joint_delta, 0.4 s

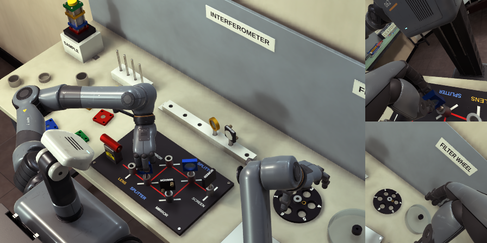R joints 19 88 23 121 88 -96 35, 479 -372 1179, 0 0 -100, 100 0 0, 96, tips 17 -13 122, 29 106 123, 6 107 125, -18 107 121. L joints 56 74 -42 125 131 -88 -69, 385 133 970, -3 -1 -100, 69 72 -3, 7, tips 17 -35 123, 24 -58 125, 6 -58 124, -14 -43 57. Torso joints 589. Base. Camera -306 -864 2424, 45 52 -73, 70 -71 -8

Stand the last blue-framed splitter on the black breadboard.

L499499499500498501500506t500502500i500497500m500497500r500500500 B500500500
